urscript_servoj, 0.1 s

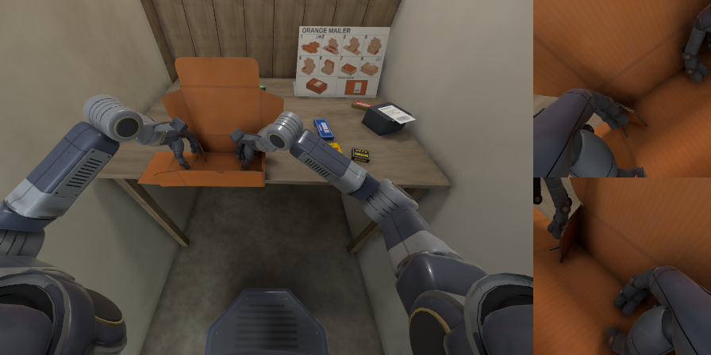R joints 13 66 -63 86 49 -70 44, 540 82 17, -6 32 -94, 92 38 7, 26, tips 18 30 123, 23 72 125, 7 69 123, -10 40 65, -21 39 59. L joints 60 77 -67 103 66 -80 33, 519 240 55, -1 -11 -99, -100 10 0, 56, tips 15 -11 124, 23 -82 126, 6 -83 125, -10 -40 66, -21 -39 60. Torso joints 367. Base. Head 0 50. Camera 107 1 444, 65 0 -76, 0 -100 0
servoj([0.2337, 1.1447, -1.1013, 1.5085, 0.8472, -1.2168, 0.7736]) # right
rq_move(187) # right
set_thumb([0.018, 0.030, 0.123]) # right
set_index([0.023, 0.072, 0.125]) # right
set_middle([0.007, 0.069, 0.123]) # right
set_ring([-0.010, 0.040, 0.065]) # right
set_little([-0.021, 0.039, 0.059]) # right
servoj([1.0500, 1.3382, -1.1743, 1.7964, 1.1582, -1.3967, 0.5704]) # left
rq_move(105) # left
set_thumb([0.015, -0.011, 0.124]) # left
set_index([0.023, -0.082, 0.126]) # left
set_middle([0.006, -0.083, 0.125]) # left
set_ring([-0.010, -0.040, 0.066]) # left
set_little([-0.021, -0.039, 0.060]) # left
set_torso([0.367])
set_base([0.000, 0.000, 0.0000])
set_head([0.0011, 0.8697])

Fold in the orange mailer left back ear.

servoj([0.2447, 1.1089, -1.1102, 1.4963, 0.8538, -1.1945, 0.7650]) # right
rq_move(162) # right
set_thumb([0.015, 0.022, 0.125]) # right
set_middle([0.007, 0.071, 0.125]) # right
servoj([0.9547, 1.3704, -1.1945, 1.7587, 1.1084, -1.4056, 0.6178]) # left
set_thumb([0.015, -0.010, 0.124]) # left
set_index([0.023, -0.081, 0.126]) # left
set_torso([0.365])
set_base([0.000, 0.000, -0.0001])
